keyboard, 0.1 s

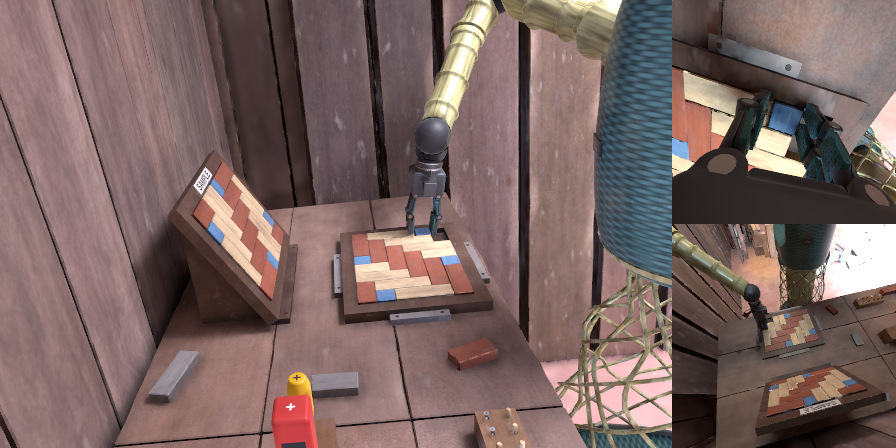R 159 595 1245, -15 99 -1, 99 15 1, 46. Base. Camera 642, -4 42 91, 99 10 0

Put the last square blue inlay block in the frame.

> a1
